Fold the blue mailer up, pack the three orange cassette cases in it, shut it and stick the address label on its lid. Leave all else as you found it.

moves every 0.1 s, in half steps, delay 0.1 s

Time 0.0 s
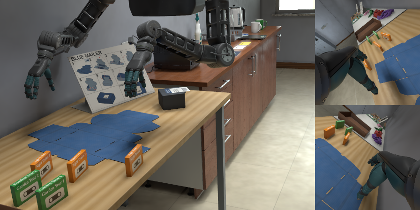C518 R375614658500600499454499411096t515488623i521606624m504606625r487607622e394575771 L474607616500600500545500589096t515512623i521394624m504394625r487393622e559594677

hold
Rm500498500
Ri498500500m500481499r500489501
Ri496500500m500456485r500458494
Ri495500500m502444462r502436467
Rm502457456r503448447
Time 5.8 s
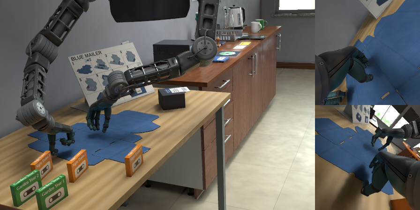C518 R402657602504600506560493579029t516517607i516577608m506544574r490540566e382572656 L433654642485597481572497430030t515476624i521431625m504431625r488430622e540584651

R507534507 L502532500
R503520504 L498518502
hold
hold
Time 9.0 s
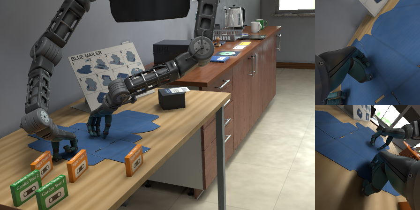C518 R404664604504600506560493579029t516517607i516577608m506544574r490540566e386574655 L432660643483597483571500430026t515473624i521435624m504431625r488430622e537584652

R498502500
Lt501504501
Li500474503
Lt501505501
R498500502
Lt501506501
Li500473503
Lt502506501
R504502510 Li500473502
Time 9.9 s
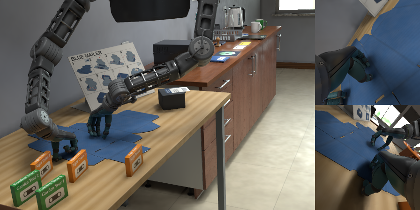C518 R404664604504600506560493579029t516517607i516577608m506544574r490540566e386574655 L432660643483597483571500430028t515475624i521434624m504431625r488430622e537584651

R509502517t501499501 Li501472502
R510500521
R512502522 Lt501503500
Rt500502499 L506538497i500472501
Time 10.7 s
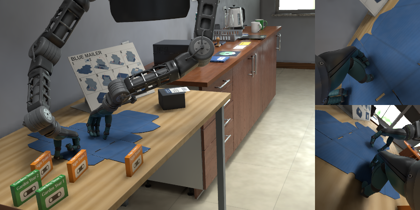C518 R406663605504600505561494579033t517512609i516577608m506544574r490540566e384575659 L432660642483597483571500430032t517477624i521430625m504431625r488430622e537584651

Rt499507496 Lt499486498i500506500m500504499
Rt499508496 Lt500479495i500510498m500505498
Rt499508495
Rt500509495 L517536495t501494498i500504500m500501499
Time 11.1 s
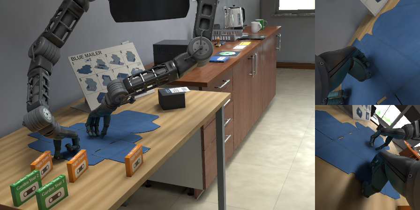C518 R405663605504600504561494579032t515513609i516577608m506544574r490540566e384575659 L431660643483597483571500430012t516463622i521436622m504435624r488430622e536584652

L519538493t499516504i500494504m500495502
Rt501508494 L521540490i500492504
Rt501508494 L521542490t499516504i500490505
Lt499516503i500488505
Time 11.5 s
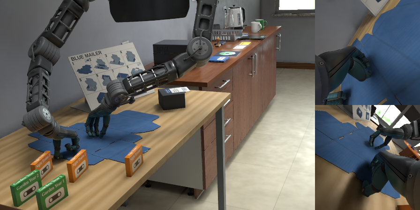C518 R405663605504600504561494579030t516515608i516577608m506544574r490540566e384575658 L430660643483597483571501430015t516464622i521438622m504431625r488430622e536584652

Rt500508494 L523544490t499518503i500486505
R514506524 Lt500518503i499484505
R514496522504500497500t500508493 Lt500516503i499483505
R516486524506500497500 L521544490t501514502i499482505
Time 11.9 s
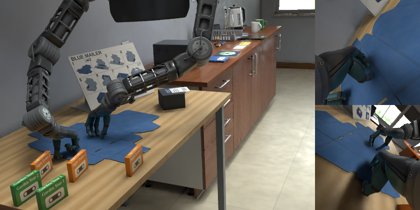C518 R405662605504600504561494579029t517516608i516577608m506544574r490540566e384575659 L431660643483597483571501430025t514474624i521437623m504431625r488430622e536584652

R517482526508500497500t499507493 L519542491t502513502i499481505
R519482529507500495500 Li499480504
R520484531 L517542493t502504501i499480503
R520484533 Lt502500500i499479503
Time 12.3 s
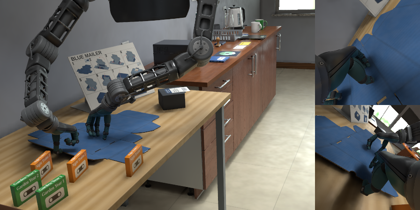C518 R406656605506600506561492579027t517518606i516577608m506544574r490540566e381573660 L431660643483597484571501429037t515484625i521435625m504431625r488430622e537584652

R522486533504498499500 L515540495t501498500i500479502
R522486533502498502500t498503496 Lt501498500
R522488535498498502500 Lt500496500i500479502
R522492533496498503500t498500497 Lt500496500
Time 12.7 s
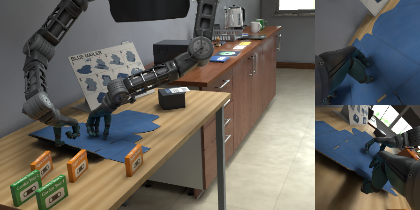C518 R407651608504600505561493579024t517521605i516577608m506544574r490540566e378572663 L431660642483597483571500430036t516482625i520432625m504431625r488430622e537584652

R517500526t498499498 Lt500495499
R511506518t498497499 Lt500494499i501480502
Rt498496499 Lt500493499
Rt498496499
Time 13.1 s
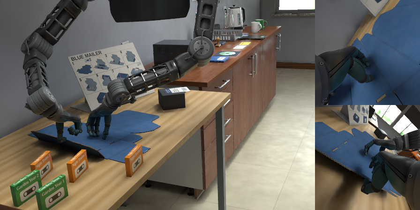C518 R409649609503600503561496579025t516520605i516577608m506544574r490540566e375571666 L432660642483597483571501430031t515477625i520432625m504431625r488430622e537584652

Rt498497499 Lt500499500
Rt498497498
Li502479502
hold
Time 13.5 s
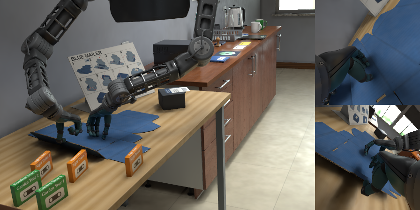C518 R409649610503600503561496579029t516516607i516577608m506544574r490540566e375571666 L432660642482597484571501430029t515475625i520432625m504431625r488430622e537584652

Rt499499498 Li502479501
R513504518500500500500
R523498530496500503500 Li502479501
R529494542493498507500
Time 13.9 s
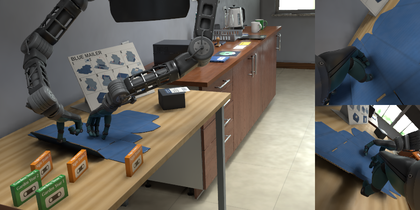C518 R409649610502600502561497579031t516515607i516577608m506544574r490540566e375571667 L432660642483597483571501430029t515475624i521430625m504431625r488430622e537584652

R532496545491498508500t498501497
R534500547489498508500t498502497 Lt499502500
R535504549489500508500
R535510549489500508500 Li501480503
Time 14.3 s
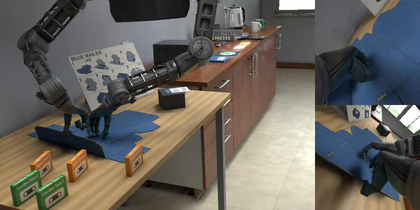C518 R414646617494600492561510579029t516516607i516577608m506544574r490540566e370569674 L432660642483597483571500430030t516475624i521430624m504431625r488430622e537584652

R532514545488498510500 Li501481503
R526514534489498508500 Lt499502500
R511506516t500498500 Lt500501500
Rt501498501 Lt500499500i502481502
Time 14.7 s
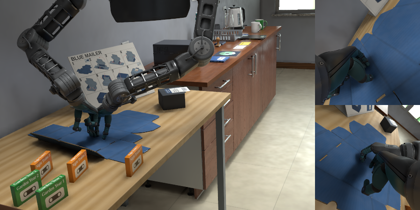C518 R420647624488598484560520578027t514519606i516577608m506544574r490540566e367568680 L432660642482597483571501430031t515477624i520431625m504431625r488430622e537584652

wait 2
Li502481502
Li503481502
R499502506
hold
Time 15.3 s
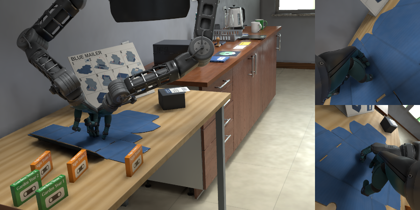C518 R420647624488598484559520578029t515517607i516577608m506544574r490540566e367568680 L432660642482597483571501430030t515475624i521431625m504431625r488430622e537584652

Li503482502
hold
hold
R485494482510500496500 Lt500504500i502477502m500496500r500496500
R469488459516500489500 Li502476502
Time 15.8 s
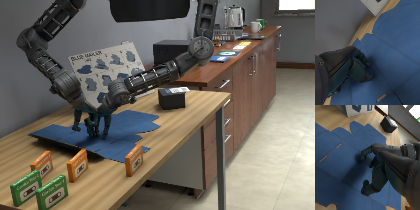C518 R419647624489598485559519578029t515517607i516577608m506544574r490540566e367568680 L431660642482597483572501430030t515475624i521431625m504431625r488430622e537584652

R460484446518502487500 Lt500504500
R459484452518500489500 L511534504i502475501
R454480459514498489500 L514508508
R448476468515496491500 L516476511i503475500
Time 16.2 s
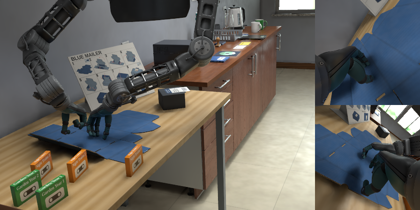C518 R411644613498600498560503580029t515517607i516577608m506544574r490540566e370569672 L432660641483597483572500430038t515479624i521427626m504427626r487426622e537584652

R430478494517490491500 L511446516
R415484511518484489500 L508424509i499511500
R404488519520482488500e482466481 L505424507i498519500
R410490521520484488500e481458473 L505430507i498519500
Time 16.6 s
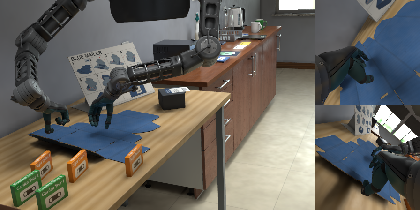C518 R395639613506599511553488584029t515517607i516577608m506544574r490540566e369566667 L435647644485597481572498430046t515480624i523412626m504427626r487426622e543583649

R442492514511490494500e487472482 L505458503i499510499
R481498505504496497500e497492492 L502486502
hold
hold
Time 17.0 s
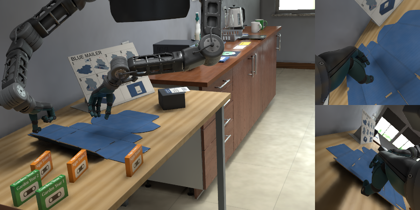C518 R386638616510598518547479586029t515517607i516577608m506544574r490540566e367560664 L436640645485597481572497431038t515480624i521427625m504427626r487426622e546582646

R500502500
hold
R500504500
R500504498 L500502500
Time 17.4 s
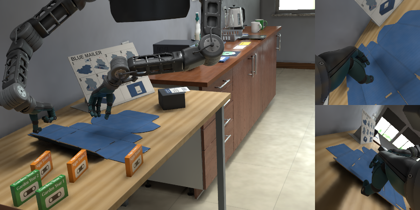C518 R386638616510598518547479586029t515517607i516577608m506544574r490540566e367560664 L436640645485597481572497431038t515480624i521427625m504427626r487426622e546582646

hold
L500502500
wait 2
Lt500485500i500484500m500509501r499509501
Lt502473496i499487501m500515494r500516496
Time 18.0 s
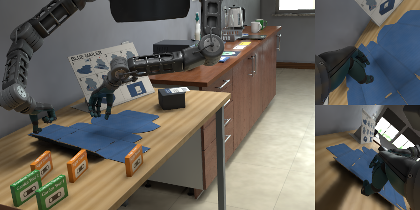C518 R386638616510598518547479586029t515517607i516577608m506544574r490540566e367560663 L436640645485597481572497431038t515480624i521427625m504427626r487426622e546582646

Lt505464487i500483500m501515494r500516495
Lt507464481i502483498m501515493r501515494
Lt507468476i503483497m501514492r502514493
Lt506475476i502483496m500513491r502513492
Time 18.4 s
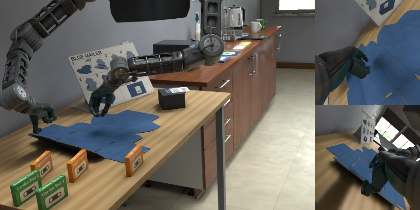C518 R386638616510598518547479586029t515517607i516577608m506544574r490540566e367560663 L436640645485597481572497431000t520439611i522403625m505446619r488446617e546582646

Lt505482480i502484494m500513490r502513491
Li501484493m500511489r501512490
Lt501495495i501484492m500511489r501511490
Lt500498500i501485491m500510488r501510489
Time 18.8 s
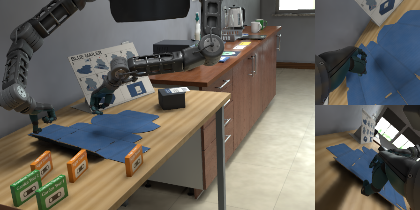C518 R386638616510598518547479586029t515517607i516577608m506544574r490540566e367560663 L436640645485597481572497431000t526418589i524385619m505460608r490461607e546582646

Lt500499500i501487491m500508488r501509489
Lt500500499i501489491m500507488r502508488
Li501489491m500504491r501507488
Rt501498504i500503506m500500505r500500501 Li501490490m500502492r501504490
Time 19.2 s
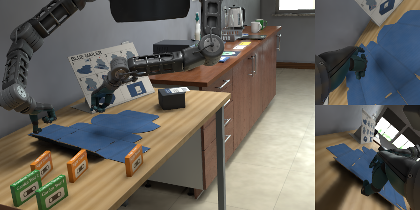C518 R386638616510598518547479586029t515517607i516577608m506544574r490540566e367560663 L436640645485597481572497431000t526416588i525368608m505472593r491473593e546582646

Rt503491512i500512514m499505523r500498513 Li501492491m500500494r500502492
Rt501481516i502522516m498528544r499512541 Li501495494m500499495r500500494
Rt497475512i504524509m498552544r498544553 Li501495494m500498495r500499495
Rt499481505i504512503m499552527r498561541 Li501495494m500498495r500499495
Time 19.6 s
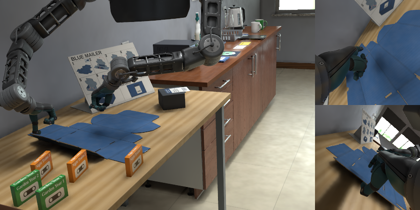C518 R386638616510598518547479586047t518508618i516591622m505548598r490538582e367560663 L436640645485597481572497431000t526416587i526359600m505473584r492477581e546582646

Rt499489500i503504500m500531508r499551516 Lm500498495r500498495
Rt500496499i502502500m500518500r500527501 Lm500498495r500498496
Rr500513498 Lm500498495r500498496
Rm500507500 Li500501500m500498495r500498496
